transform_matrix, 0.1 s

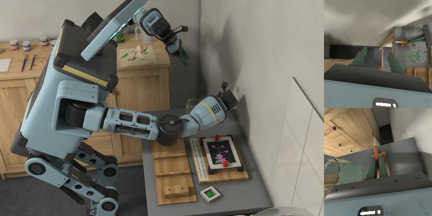R 624 11 35, -15 71 -69, 99 6 -15, 8. L 535 213 183, 55 -10 -83, -17 -99 0, 60. Base. Camera 285 -1507 1160, 6 81 -58, 99 -10 -4
right matrix: 0.061 0.987 -0.149 0.624 0.703 0.063 0.708 0.011 0.709 -0.148 -0.690 0.035; gripper: 0.008
left matrix: 0.816 -0.171 0.551 0.535 -0.139 -0.985 -0.100 0.213 0.560 0.005 -0.828 0.183; gripper: 0.060
base: 0.000 0.000 0.000

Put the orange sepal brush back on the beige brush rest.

right matrix: 0.061 0.987 -0.149 0.624 0.703 0.063 0.708 0.011 0.708 -0.147 -0.690 0.025; gripper: 0.000
left matrix: 0.817 -0.171 0.551 0.536 -0.139 -0.985 -0.100 0.214 0.560 0.005 -0.828 0.183
